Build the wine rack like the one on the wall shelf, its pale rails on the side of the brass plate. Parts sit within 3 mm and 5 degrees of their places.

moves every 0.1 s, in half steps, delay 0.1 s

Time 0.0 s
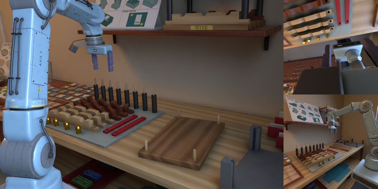C517 R452553525499600500579501439072e429487448

hold
E497491
E492472
E487454
E486452
E490466
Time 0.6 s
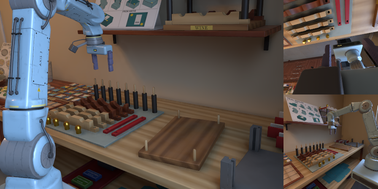C517 R452553525499600500579501439072e429487448

hold
hold
hold
hold
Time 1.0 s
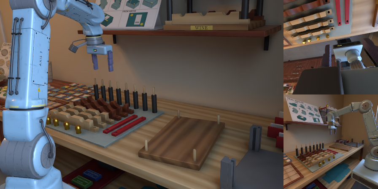C517 R452553525499600500579501439072e429487448

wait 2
R500498500
R500488500e500488500
R500472500e500472500
R500458500e500460500
R500450500e500458500
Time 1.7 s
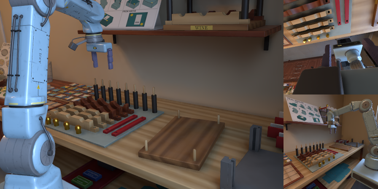C517 R452550525499600500579501439072e429484448

R500450500e500458500
R500456500e500458500
R500462500e500460500
R500464500e500460500
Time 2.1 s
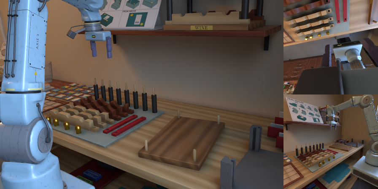C517 R452539525499600500579500439072e429475448

R500472500e500462503
Re500476503
hold
hold
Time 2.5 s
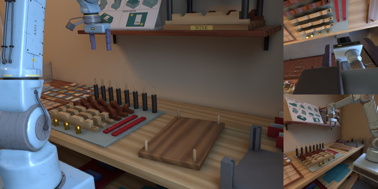C517 R452533525499600500579501439072e429467448

hold
hold
R497516510500510500460
R492534521500522500460
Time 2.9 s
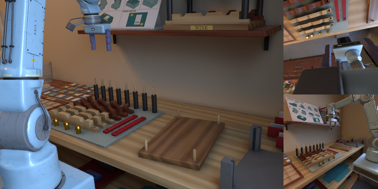C517 R452534525499600500579501438072e429468448

R488546531500530500462
R489552534500534500500
R489556536500536500500
R489556536502536501500
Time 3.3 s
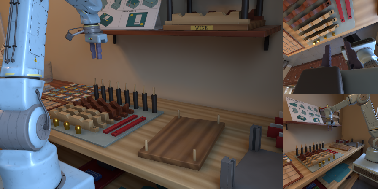C517 R450545532499600500562500422031e429470455

R487552535503536500500
R489552534501536498500
R489554536500534500500
R490554535500534500500
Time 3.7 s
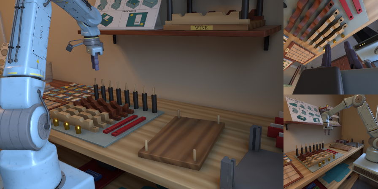C517 R447557540500600500538500408031e428475465

R489554534500536500500
R487554535500536500500
R487554535502534501500
R490554535502534501500
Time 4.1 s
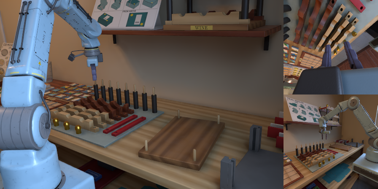C517 R445569548500600500512500401031e426482475

R489556534500536500500
R487556535500536500500
R487552535501534498500
R489552536501536498500
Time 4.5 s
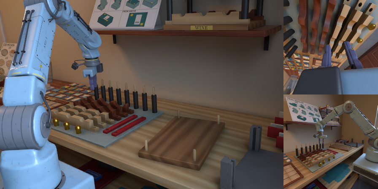C517 R442581555500600500485500401031e423490485

R489556536500536500500
R489554534502534501500
R489554534502536501500
R489554534500536500500
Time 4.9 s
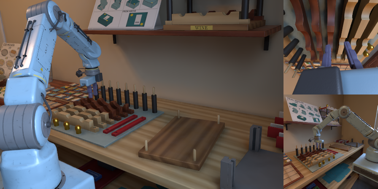C517 R440593563500600501458501409031e420500494

R491548530500530500500
R491538523500524500500
R495520514
hold
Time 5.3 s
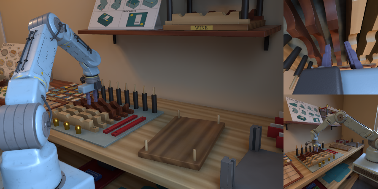C517 R437603569500600500440500420031e417510501

R500498500502500501500
hold
hold
R501516498
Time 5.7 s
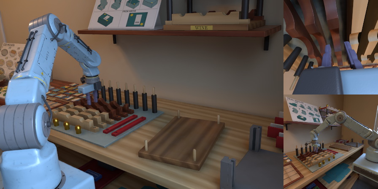C517 R437603569500600501440500420031e417510501

R500532497
R500540497498500499500
R498540496
R498538496
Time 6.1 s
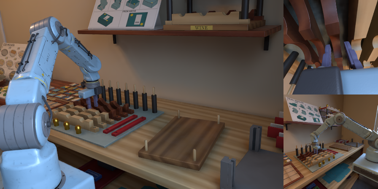C517 R437610568500600500440500420031e417513503

R498528499500502500500
R500514500
R500504500
hold
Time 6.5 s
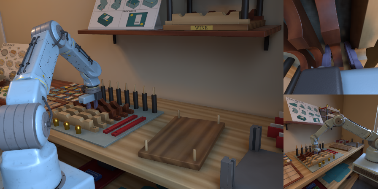C517 R437615568500600500439500421031e417516505

R500500500500500500469
R500500500
hold
hold
hold
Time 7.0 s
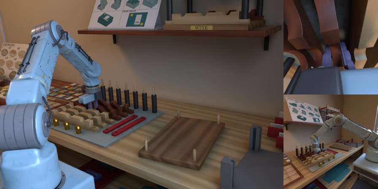C517 R437615568500600500439500421021e417516505

hold
R500488500
R500466500
R503450495500502500500
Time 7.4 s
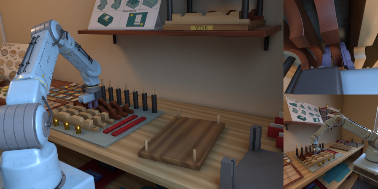C517 R437613568500600500439500421021e417516504

R511448488500506500500
R528456474499512502500
R552462454499520502500
R570468439500526500500
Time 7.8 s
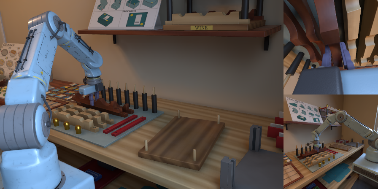C517 R442603564500600499434500425021e417508500

R577470432500528500500
R578476431498528499500
R583478431498528499500
R581480430500528500500
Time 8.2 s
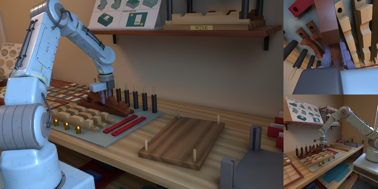C517 R459597549500600499419500441021e424499493

R584482430500530500500
R583486431500528500500
R585488432500528500500
R587488432500530500500
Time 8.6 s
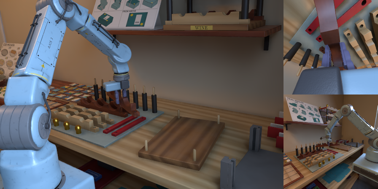C517 R477593534500600500408500460021e432493487

R586490431497530500500
R586492434497528500500
R586492434500528500500
R586496434500528500500
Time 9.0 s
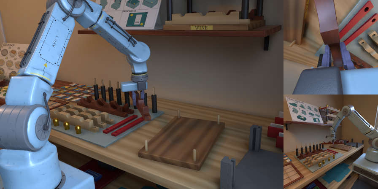C517 R497591519500600499402499481021e441491483

R587498432500530500500
R587500436500528500500
R588502435500528497500
R588504435500528497500
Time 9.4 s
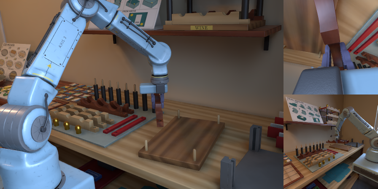C517 R516591505499600499400500504021e453492480

R588508435500528500500
R588512437500528500500
R588516437500530500500
R584518440500528500500
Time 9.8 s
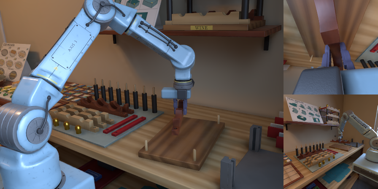C517 R536593490500600499403500526021e466498478

R585524438500528500500
R571526448501524498500
R550524464501518498500
R529516479498510499500
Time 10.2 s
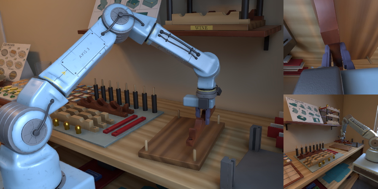C517 R553599478500600499410500544021e481507475

R513506492
hold
hold
hold
